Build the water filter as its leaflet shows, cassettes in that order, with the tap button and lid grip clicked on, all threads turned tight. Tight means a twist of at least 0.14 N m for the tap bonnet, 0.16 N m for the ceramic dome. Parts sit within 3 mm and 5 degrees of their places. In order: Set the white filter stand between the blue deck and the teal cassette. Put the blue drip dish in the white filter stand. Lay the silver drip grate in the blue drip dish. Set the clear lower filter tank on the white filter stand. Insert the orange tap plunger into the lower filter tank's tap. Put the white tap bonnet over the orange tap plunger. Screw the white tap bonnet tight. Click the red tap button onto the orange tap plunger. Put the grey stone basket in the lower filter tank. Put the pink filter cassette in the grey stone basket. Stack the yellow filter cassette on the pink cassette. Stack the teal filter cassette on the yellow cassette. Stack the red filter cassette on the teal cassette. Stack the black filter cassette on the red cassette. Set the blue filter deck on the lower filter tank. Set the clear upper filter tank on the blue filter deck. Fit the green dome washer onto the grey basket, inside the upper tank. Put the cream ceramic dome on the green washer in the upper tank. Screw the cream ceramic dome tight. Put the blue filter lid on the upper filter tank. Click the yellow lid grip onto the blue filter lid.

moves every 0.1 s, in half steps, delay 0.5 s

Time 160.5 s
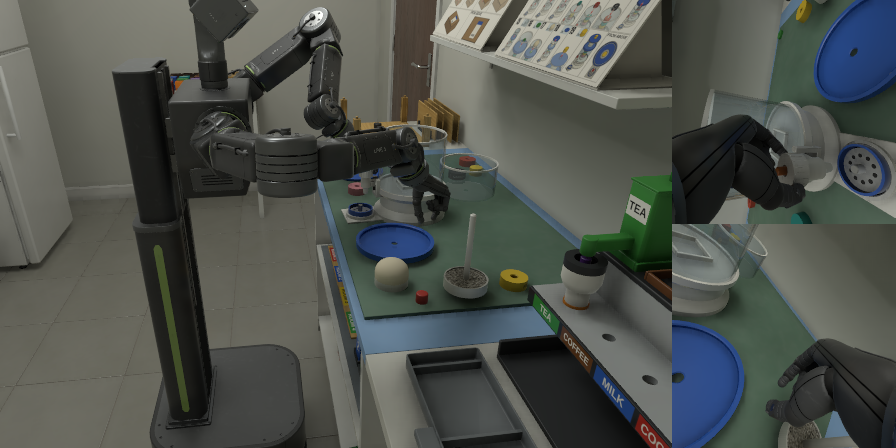C526 R548617504500600500590500544009t513524605i513555605m506536562r492534555l482534549e479562437 L518614571518588544409498541020t513484604i513438605m506464562r492466555l482467550e485531627

L498496507497588497500
L501494504495562497500m500500497r500500498l500500498
L501494502495548497500
L501496504497542499500e495478478
L497498505500540500500m500499498r500499498l500499499e503498495
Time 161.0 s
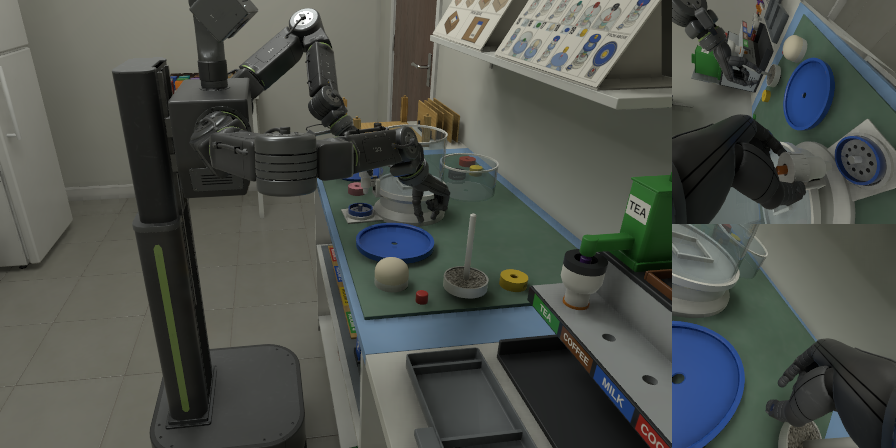C526 R548617505500600500590500545009t513524605i513555605m506536562r492534555l482534549e479563437 L518614572543589517469496595019t513483604i512439605m506464557r492467551l482467547e474531646

L496500508503542501500
L497502509504566501500e517534522
L499500509503590501500t499488498i501510498e532556528
L500500508502598499500t500496499i501504499e539570532
L501500510500588500500t500501500i500499500m500500501e542574527
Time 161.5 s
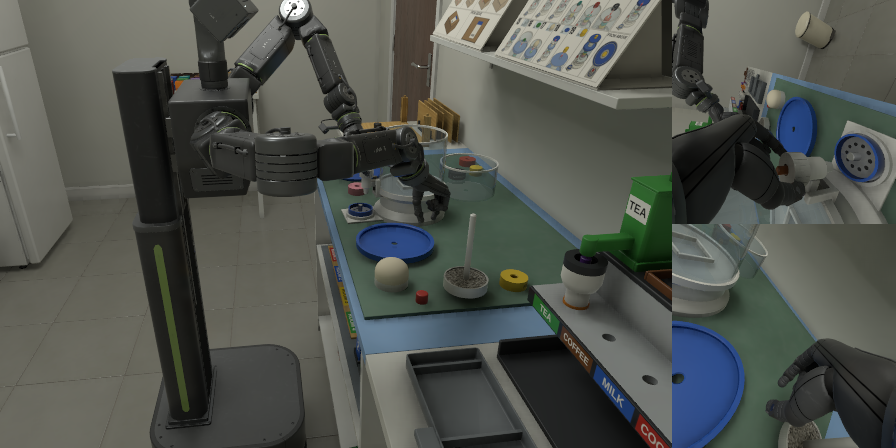C526 R548617505500600500590500545009t513524605i513555605m506536562r492534555l482534549e479563437 L518613571548588495510500599019t514484604i513440605m506464554r492467549l482467544e470524642

L500500506500542500500i500499500e523548520
L497498503500490500500t500502500i500498500
L495498497500438500500t499502500i500498500
L494498494500402500500t499503500
L494498494500382500500t500501500i500498500r500500501l500501501
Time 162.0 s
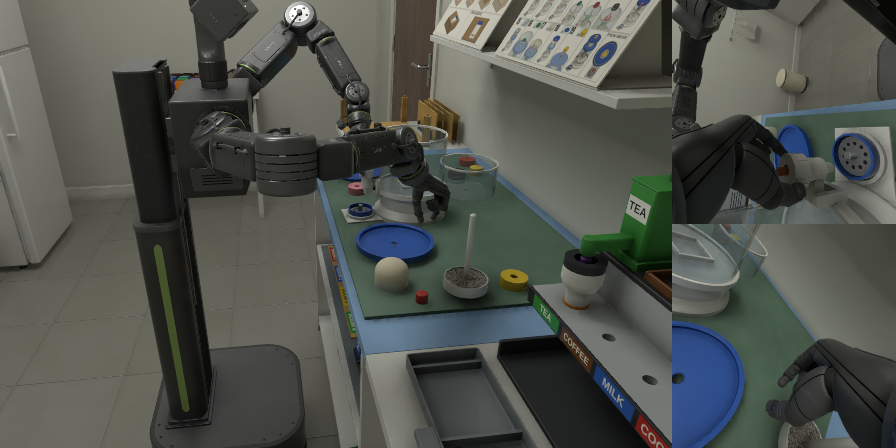C526 R548617505500600500590500544009t513524605i513555605m506536562r492534555l482534549e479563437 L518613572539588474557499582021t514484604i513439605m506463553r492466548l482466544e476533647

L496498493498374501500m500501504e474416424
L499498496499370498500t499500500m500501506r500501505l500501504e485424406
L499500498502368499500
L501502502504368499500e512454383
L500500500502368499500t500499500e532486402
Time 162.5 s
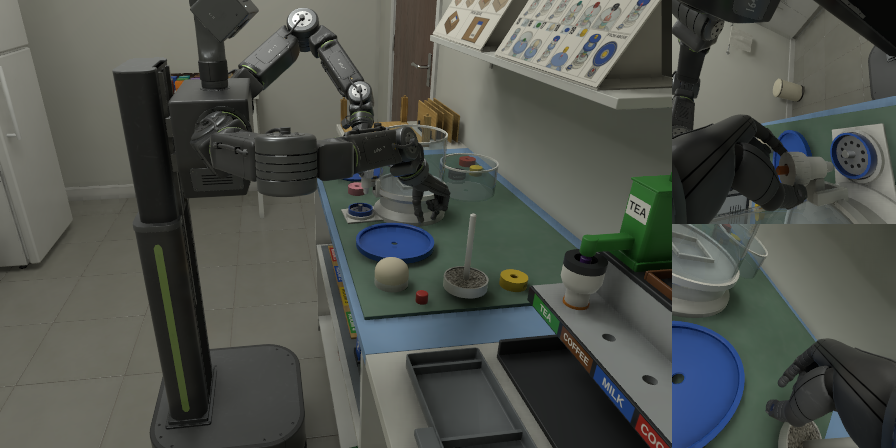C526 R548617505500600500590500544009t513524605i513555605m506536562r492534555l482534549e479563437 L518614572543589483540499592025t513487604i513436605m506463553r492466548l482466544e472528646

L500500500502368499500m500500501r500500501l500500501e558526432
L500502500502370499500t500497500i500502500m500500503r500499503l500500502e577556453
L497502503503384501500t500495500i500505500e573558452
L494502502503404503500t501500500
L494500500503454501500t501500500i500503500
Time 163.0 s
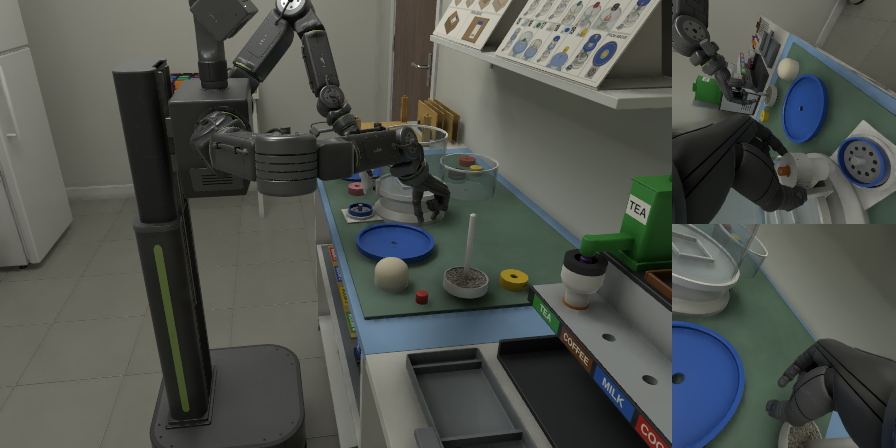C526 R548617504500600500590500544009t513524605i513555605m506536562r492534555l482534549e479563437 L518613571541589521455499589026t512487604i513435605m506464559r492467553l482467548e472517626

L491500499501508502500t500496499i500504499r499500499
L490500501500562500500t500490498i501509498m500500498r499500497l501500498e498526582
L491500505500598500500t501486498i502513497m500500497
L492500507500620500500
L492498507500628500500i502514497m500500497r500500498l501500498e451528637
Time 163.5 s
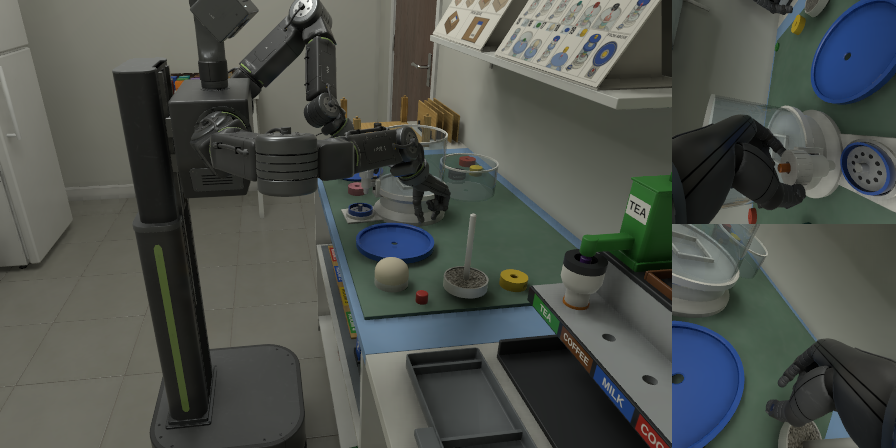C526 R549617505500600500590500544009t513524605i513555605m506536562r492534555l482534549e479562437 L519614572513588545405499531022t513485604i513438605m506464562r492466556l482467550e483524616

L492498507500632500500t500489498m500500497r500500498e441514613
L492500509497630499500r500500498l500500498e439486567
L494498508497608499500m500500497r500500498l500500498e453470523
L494498506497580499500e468462491
L497496503497554499500m500500497r500499498l500499498e484466476
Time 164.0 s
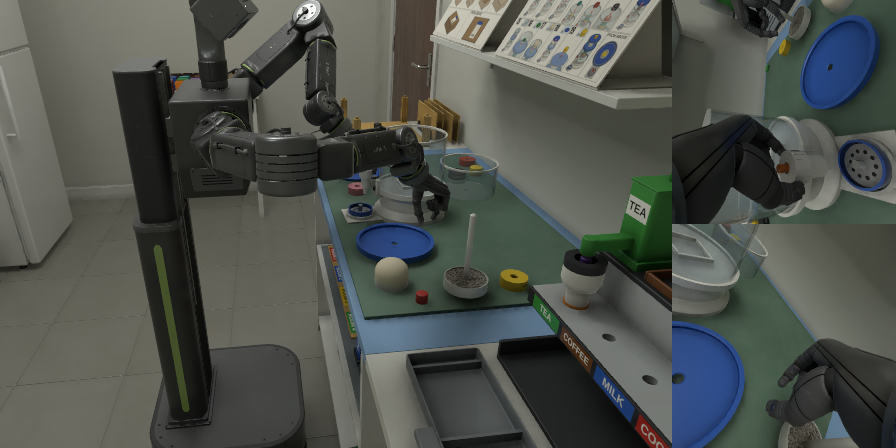C526 R548617505500600500590500545009t513524605i513555605m506536562r492534555l482534549e479563437 L518614572531588535429498570018t514482604i513438605m506464559r491466553l482467548e479529636

L498496501497542499500
L497498503500538500500e499492490
L497498505501538502500t500487497m500499499r500499498l500499499
L496500508503540501500
L497500509503564501500
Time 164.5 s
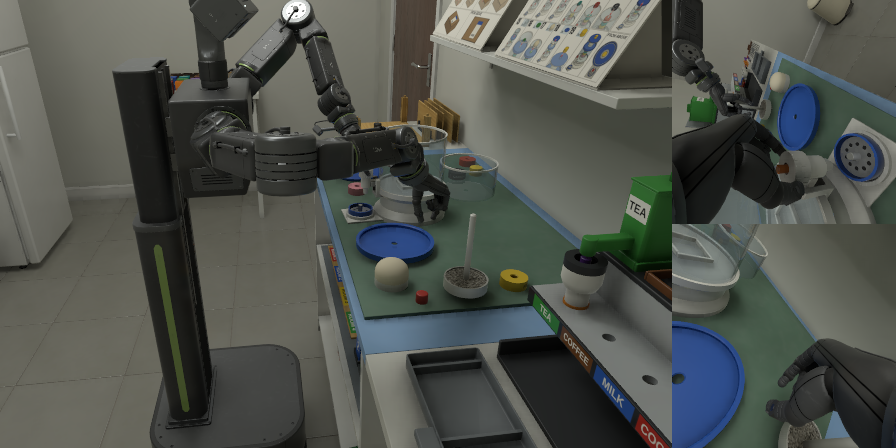C526 R548617505500600500590500544009t513524605i513555605m506536562r492534555l482534549e479563437 L518614572547588504495498600018t513482604i512439605m506463555r492466550l482467545e471525643

L498498507500590500500t500490498i501510498r500499499e530554530
L500498508500600500500t500496499i500504499r500500501e542572533
L501498510500592500500t501500500i500499500e544576528
L499500509500562500500t500501500i500498500e533558519
L498500507500534500500t499502500i500498500e519536509
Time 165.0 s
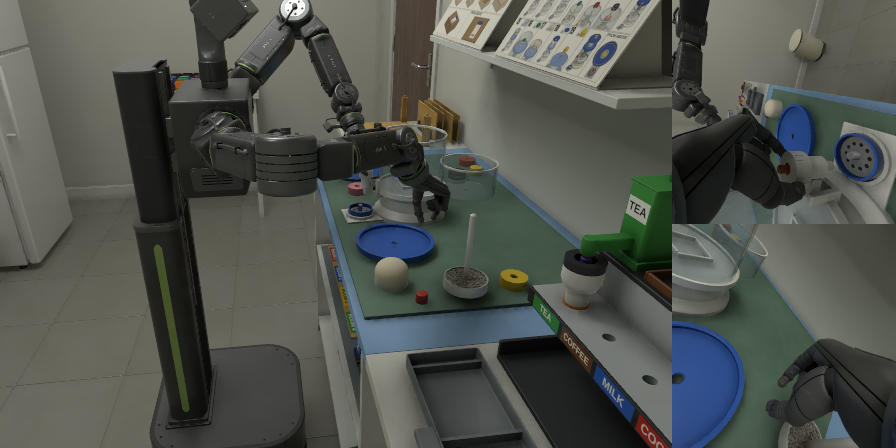C526 R548617504500600500590500545009t513524605i513555605m506536562r492534555l482534549e479563437 L518614572546588491522499597019t513483604i513439605m506463553r492465548l482465543e471525643

Lt499503500i500498500
hold
hold
Lm500501504r500501502l500501503
Lm500501506r500501504
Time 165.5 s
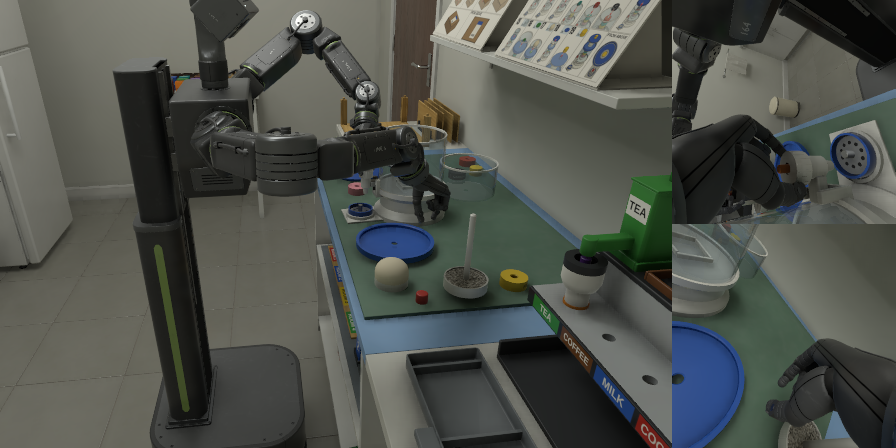C526 R548617505500600500590500544009t513524605i513555605m506536562r492534555l482534549e479562437 L518613572534588468571499570022t514484604i512437605m506462553r492465548l482465543e478537648

L497500499500504500500i500499500m500501506l501502503
L499500498m500500505l501501503e507512502
L499500498500484500500m500500504r500500502l501501503e497514518
L497500499500456500500l500500503e482504524
L494500495500422500500r500500502
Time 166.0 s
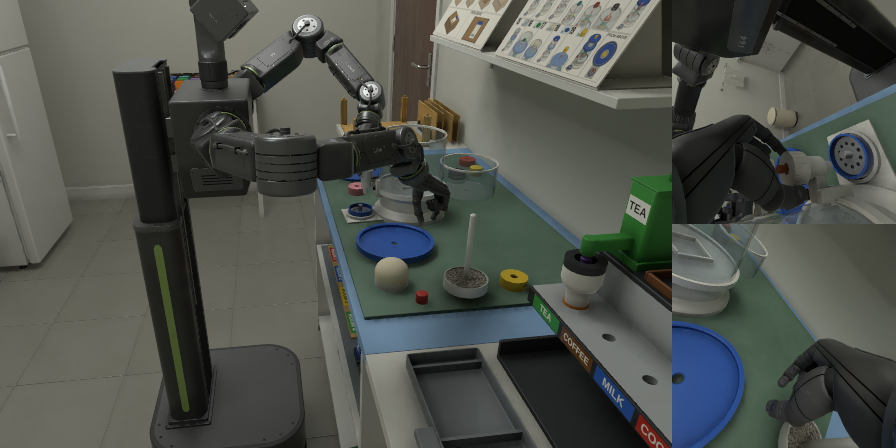C526 R548617505500600500590500544009t513524605i513555605m506536562r492534555l482534549e479563437 L518614572533588466573499568025t513487604i512436605m506463555r492465549l482466544e478538648

L492498494499400498500r500500502
L494496495499406498500
L495496497499426498500
L497498499500446500500
L498498501500456500500
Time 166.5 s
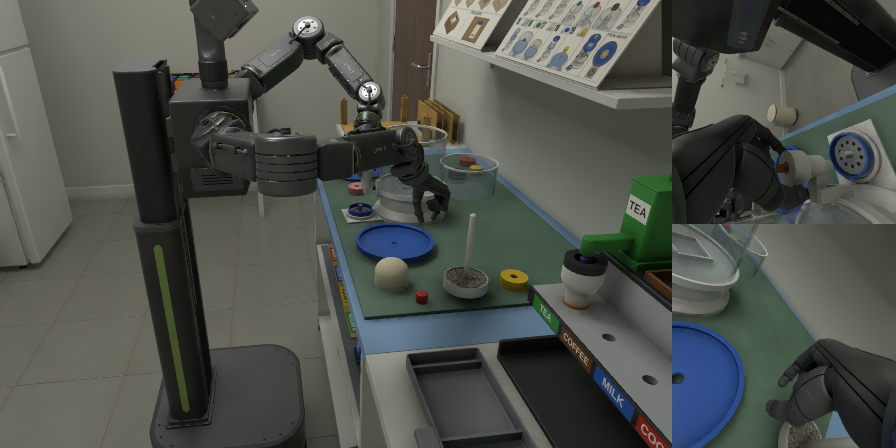C526 R549617504500600500590500544009t513524605i513555605m506536562r492534555l482534549e479563437 L518614572536589471565499576025t513487604i512435605m506464562r492466553l482467549e476538650

L499498498497460499500
L497498499499462498500e497476470
L497500499500458500500
L498500501503434501500e505480461
L499500498503406501500
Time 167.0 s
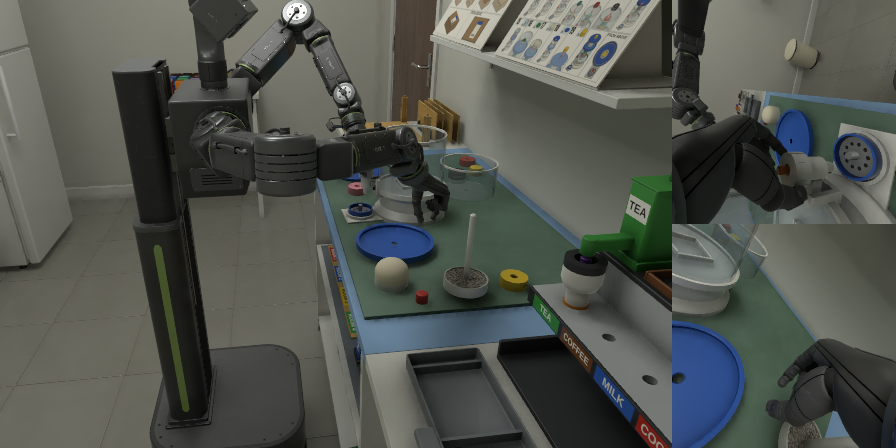C526 R548617504500600500590500544009t513524605i513555605m506536562r492534555l482534549e479563437 L518614571546588493517498598025t513487604i512435605m506464562r492466555l482467550e471525643

L501500496502384499500e526482421
L501500496502372499500e543500417
L501500497500368500500e565532434
L499500498500370500500i500502500e575552439
L498500501500384500500i500505500
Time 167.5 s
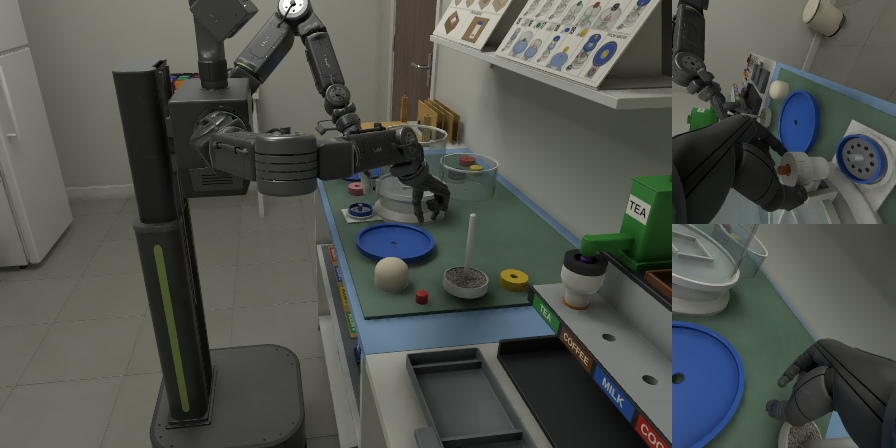C526 R548617505500600500590500544009t513524605i513555605m506536562r492534555l482534549e479562437 L518614571546588508484499599025t513487604i512435605m506464562r492466555l482467550e471520635

L497500499502408499500
L495498497502460499500i500505500
L493500498500514500500t500494500i501503500
L492498502500566500500t500489499i501508499m500500498r500500498l500500498e496528587
L492500507498600501500t501485498i502512497m500500497l501500498e482534629
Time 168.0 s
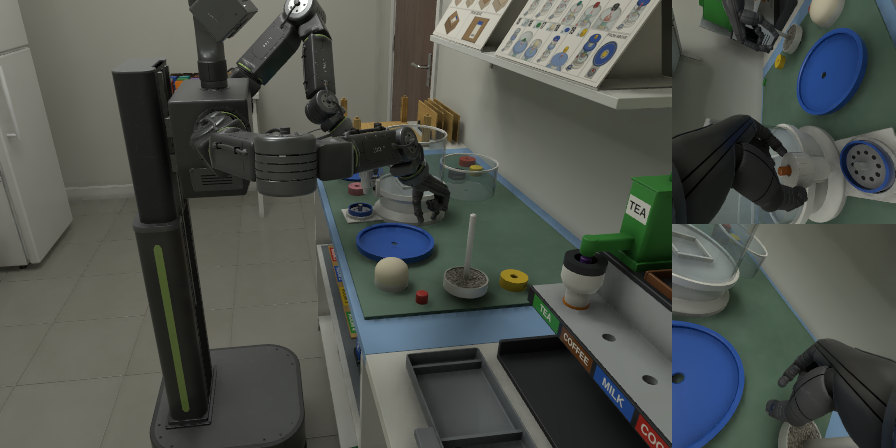C526 R548617504500600500590500544009t513524605i513555605m506536562r492534555l482534549e479562437 L519614572524589540415498553025t513488604i512436605m506464562r492466555l482467550e481524622

L492498509497620499500t500489498r500500498e466538645
L492500509499624498500t500488498i502512497m500500497r500500498l501499498e451528633
L498500501500484500500m500500497r500500498e507498481
Lr500500498l500500498
Lt499490498m500500497r500500498l500500498
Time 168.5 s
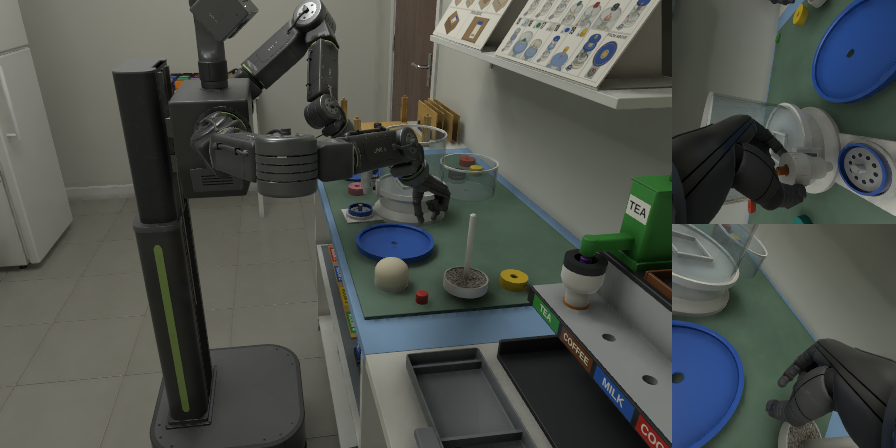C526 R548617504500600500590499545009t513524605i513555605m506536562r492534555l482534549e479563437 L518614571520588543411497546020t513484604i513439605m506464561r492466554l482467549e483528627

hold
L499498503t502489498m500500497r500500498l500500498
Lt503486497i501513497r500500498
L497498503500504500500t503482496i501516496m500499498l500499498
L498500501500508500500r500499498
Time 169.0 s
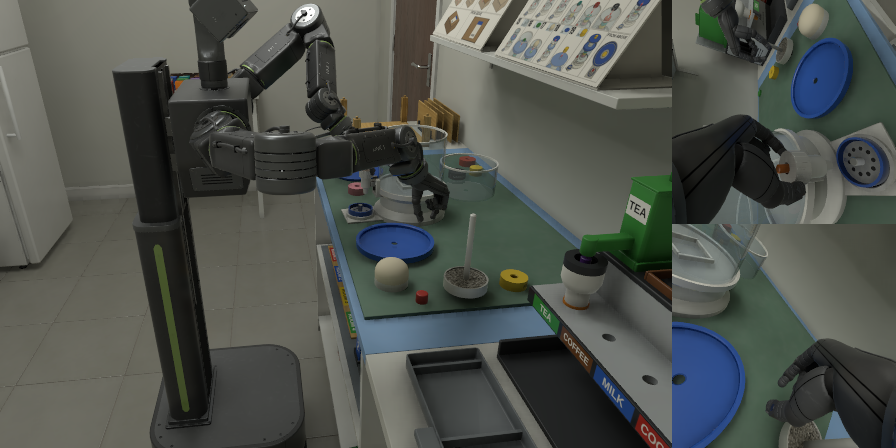C526 R548617504500600500590500544009t513524605i513555605m506536562r492534555l482534549e479563437 L518614572528589537424497565019t513483604i513439605m506464557r492466551l483467546e482529631

L498500501500512500500t502480495i502519495
L497498503500514500500
L497498503500514500500
L497498503500514500500
L498500501500514500500r499499499l500499500
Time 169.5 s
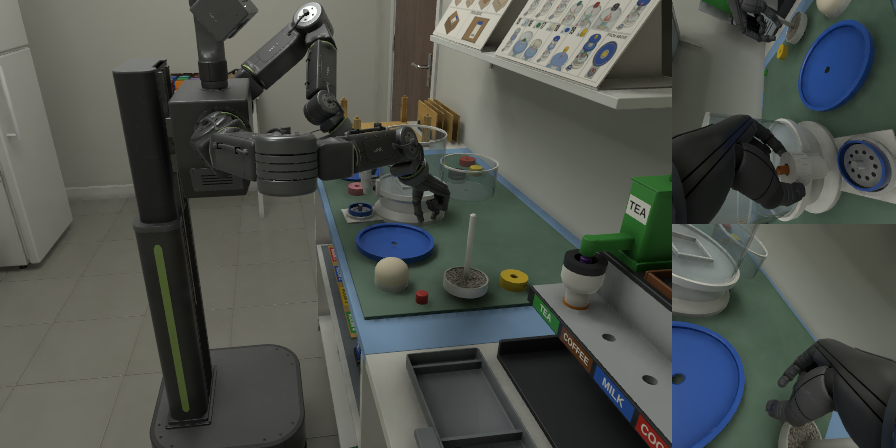C526 R548617505500600500590500545009t513524605i513555605m506536562r492534555l482534549e479563437 L518614572526589538421497561019t513483604i513440605m506463553r492466549l482466543e482529631

L498500501499514498500
L496500501499514498500
L497500503500514500500
L497500503500514500500
L499498503500514500500
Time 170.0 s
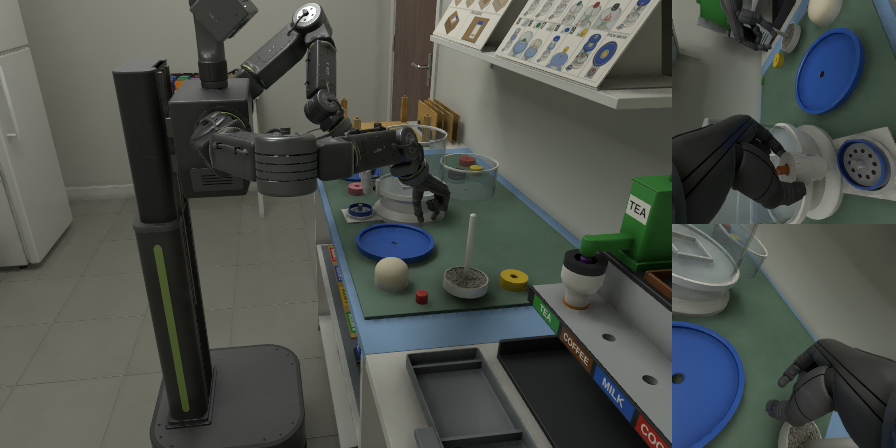C526 R548617504500600500590500544009t513524605i513555605m506536562r492534555l482534549e479563437 L518614572530589536427497568019t514483604i512440605m506463553r492465547l482465543e481530634

L497498503500514500500
L499498503500514500500
L499500503500514500500t499480495
L499500503500514500500
L496500501500514500500
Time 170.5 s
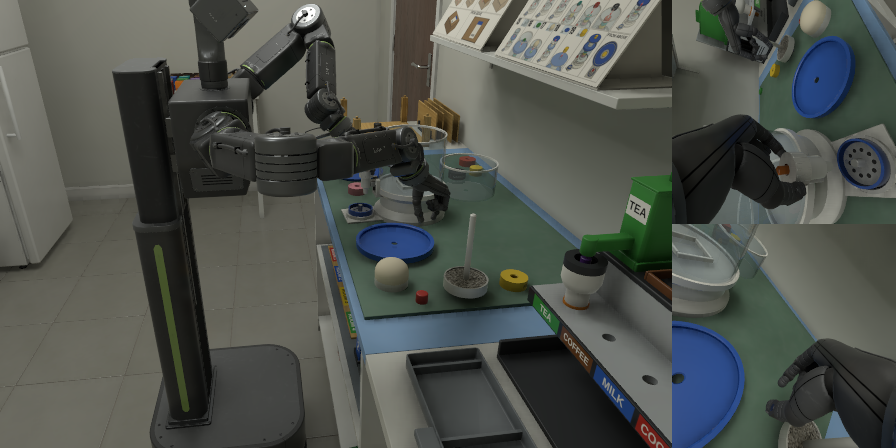C526 R548617504500600500590500544009t513524605i513555605m506536562r492534555l482534549e479563437 L518614572533588533433497574019t514483604i512440605m506463553r491464547l482465543e480530636

L497500503500514500500
L497498503500514500500e491498511
L499498503500514500500
L498498501500514500500
L498500501500514500500
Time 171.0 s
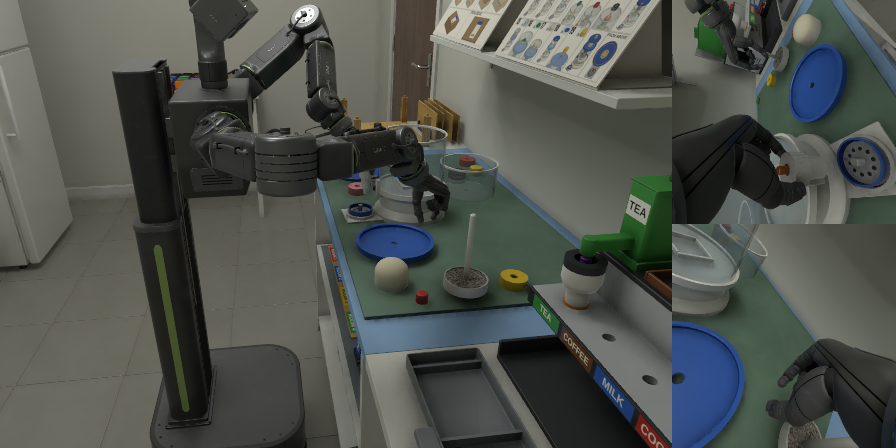C526 R548617504500600500590500544009t513524605i513555605m506536562r492534555l482534549e479563437 L518614572536588530441497580019t513483604i512440605m506463553r491464547l482465543e479531639

L497500503500514500500
L497498503498514501500
L497498503498514501500
L499498503500514500500
L498500501500516500500
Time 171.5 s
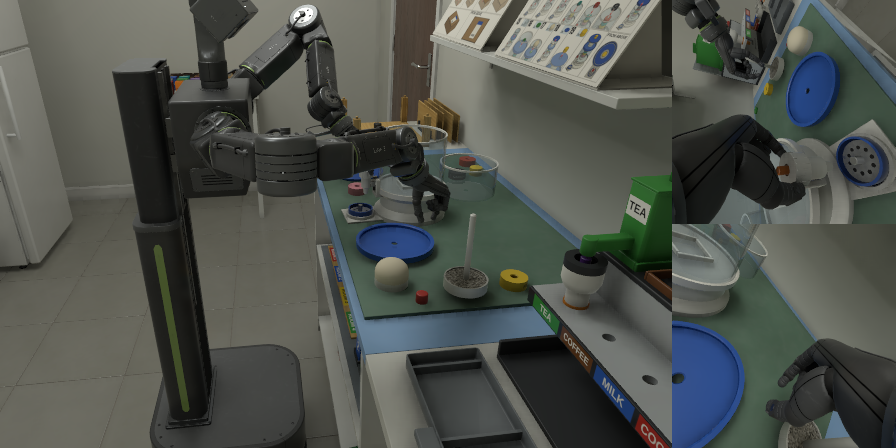C526 R548617504500600500590500544009t513524605i513555605m506536562r492534555l482534549e479563437 L518614572539588526449497586019t513483604i512440605m506463553r491464547l482465543e478531641

L498500501500514500500
L496498501500514500500
L497498503500514500500
L497498503500514500500
L497498503500516500500
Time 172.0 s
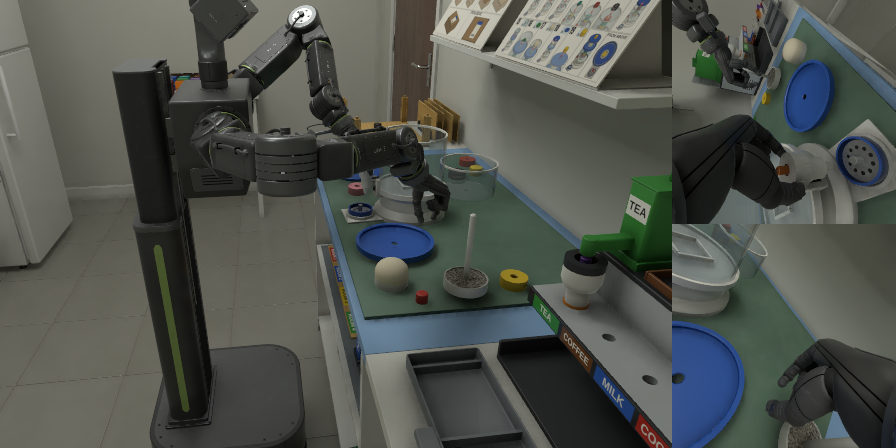C526 R548617505500600500590500544009t513524605i513555605m506536562r492534555l482534549e479563437 L518614572541589522457497590019t513483604i512440605m506463553r491464547l482465543e476531644

L496500501499516498500
L498500501500514500500
L498500501500510500500
L498498501500506500500
hold
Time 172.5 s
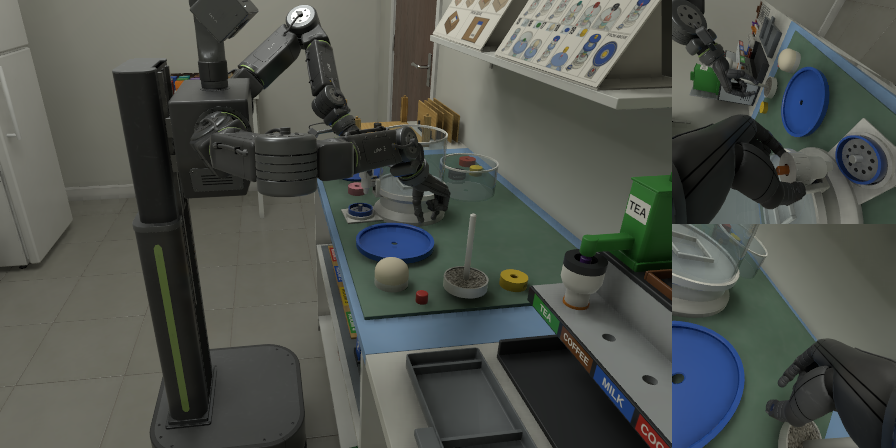C526 R548617504500600500590500544009t513524605i513555605m506536562r492534555l482534549e479563437 L518614572543589518466497594019t513483604i512440605m506463553r491464547l482465543e475531645

hold
hold
L498500501500506500500e499494496
L498500501500510500500t498480495e496492495
L496500501500512500500e494490495
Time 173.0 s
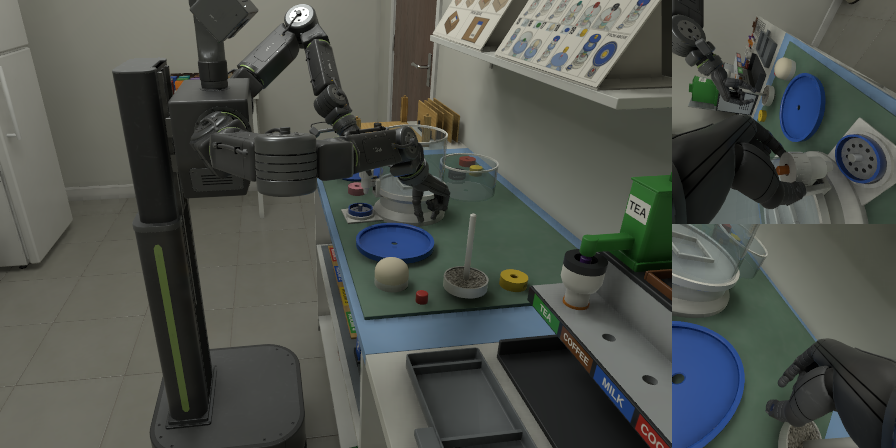C526 R548617505500600500590500544009t513524605i513555605m506536562r492534555l482534549e479563437 L518614572544589515473497596019t514483604i512440605m506463553r491464547l482465543e474531646

L498498501500514500500
L498498501500514500500
L499498503500514500500
L497500503500516500500
L497500503500516500500
L496500501500516500500
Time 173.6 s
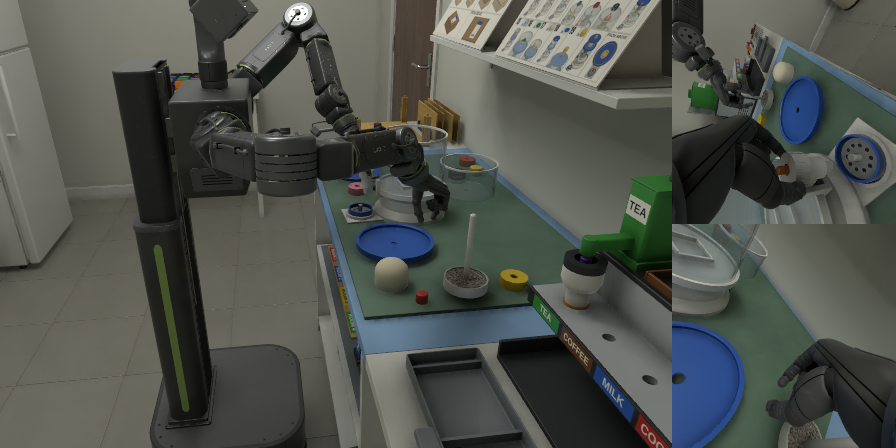C526 R548617505500600500590500544009t513524605i513555605m506536562r492534555l482534549e479563437 L518614572545588513478497597019t514483604i512440605m506463553r491464547l482465543e473529645

L498498501500514500500t497481495i504520494
L498498501500514500500
L498498501500514500500
L496500501500516500500
L496500501500516500500
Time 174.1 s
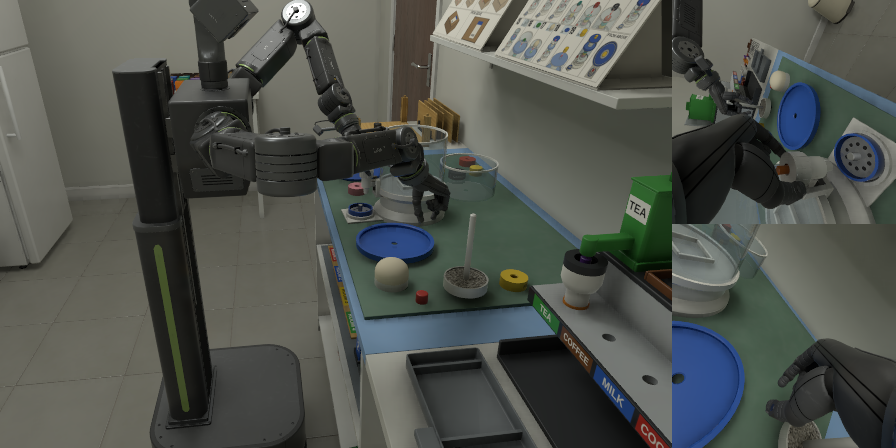C526 R548617505500600500590500544009t513524605i513555605m506536562r492534555l482534549e479563437 L518614572546589508488497599019t514483604i512440605m506463553r491464547l482465543e472527644

L496500501500516500500
L496500501500514500500
hold
L498500501
L498500501500504500500
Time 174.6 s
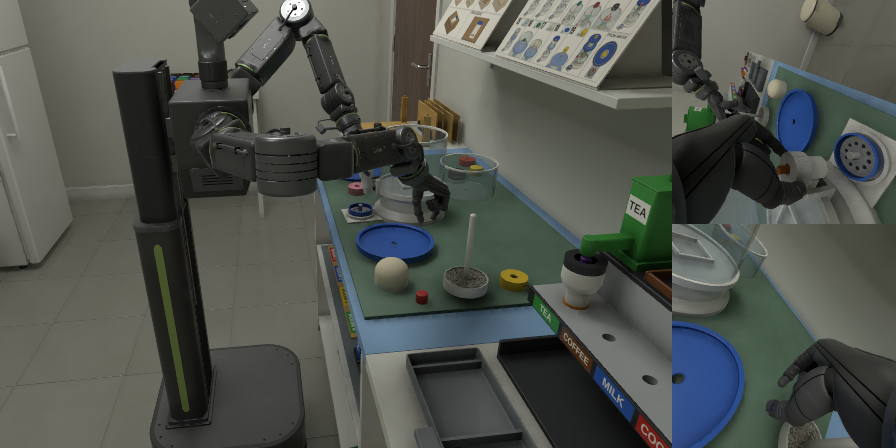C526 R548617505500600500590500544009t513524605i513555605m506536562r492534555l482534549e479563437 L518614572546589504497497600019t514483604i513440605m506463553r491464547l482465543e471525642

hold
Lt496480494
hold
Lt496485496i502515496
L498498501t499495499i501505499
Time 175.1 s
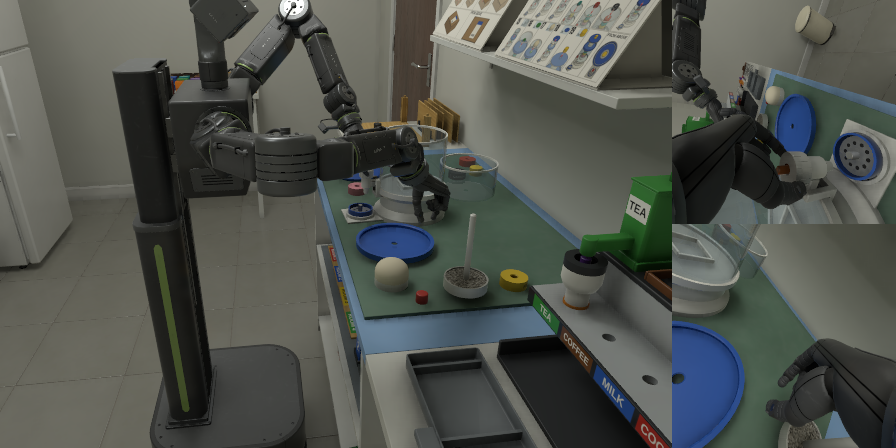C526 R548617505500600500590500544009t513524605i513555605m506536562r492534555l482534549e479563437 L518614572546589501502497600019t514483604i513440605m506463553r491464547l482465543e470523641

Lt500501500i500499500
L498496501t500501500i500499500
Lt499502500i500498500
Lt499502500i500498500
Lt499505500i501494500m500500501r500501501l500501501
Lt498505500i500494500m500501505r500502503l500500502
Lm500502506r500501505l500501503
L496500501t499501500m500501506l501502505
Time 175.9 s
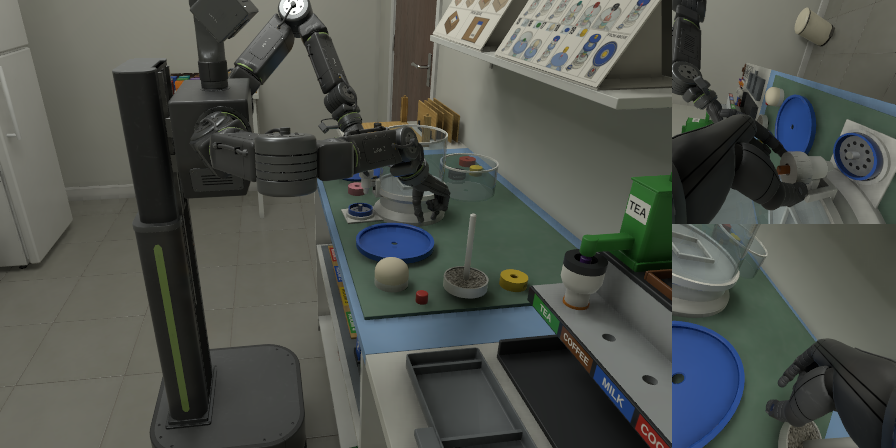C526 R548617504500600500590500544009t513524605i513555605m506536562r492534555l482534549e479563437 L518613572546589501503497600022t515485604i512438605m506463553r491464547l482465543e470523640

Lm499500505r500500502
Lr500500502l500500502
Ll500500501
Lr500500502l500500502
Rt500496501i500505502m499501504
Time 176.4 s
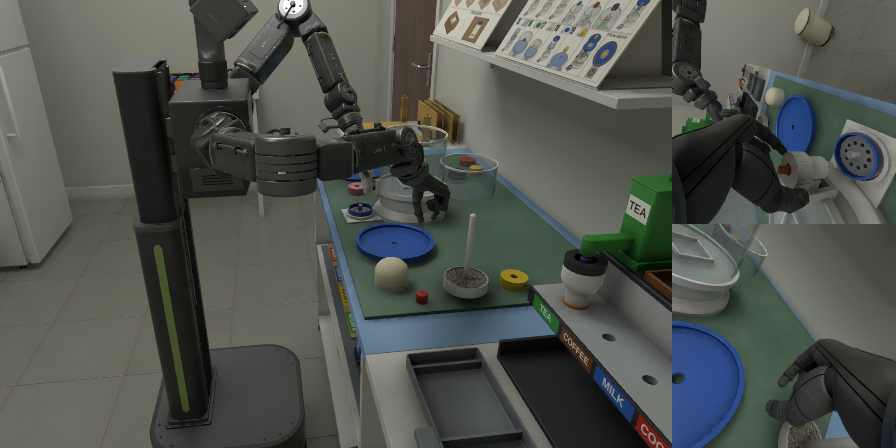C526 R548617504500600500590500544009t513524605i513555605m506536562r492534555l482534549e479563437 L518613572546589501503497600030t513490604i513431605m506464559r491466551l482466546e470522640

Rt499486502i500515502m499503517 Lr500500502
Rt500474501i504526501m497525537
Rt500471498i504526498m499544538
Rt500478497i505520497m500544525
Rt500488497i505510497m502534507
Rm502517500
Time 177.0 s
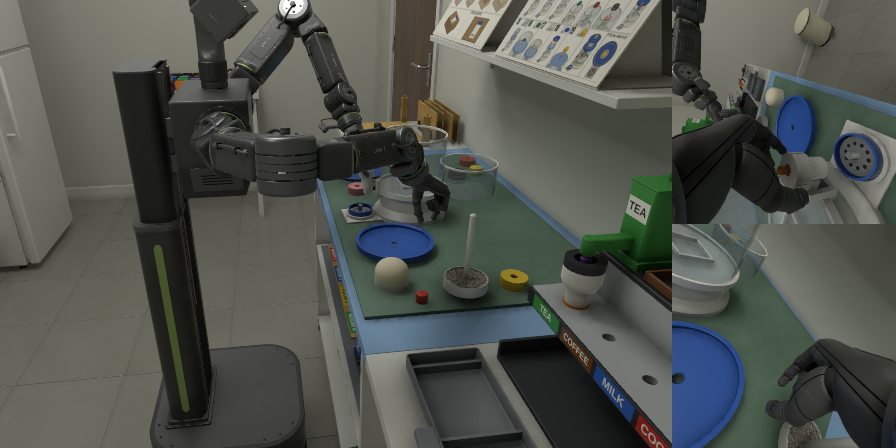C526 R548617504500600500590500544016t513520606i513561607m505536568r492534555l482534549e479563437 L518613572546589501503497600030t513490604i513431605m505464562r491466554l482467550e470523640

hold
R497500499t500503501i501494501m501496500l501499501 L498496501
R494506487495496497500t500509501i500488501m500489500 L498480501
R491514471490490495500t500514501i500484501m500488500 L496466499499496498500
R487522458485486492500t500513500i500487500m500488500 L491462505498490501500e468470491
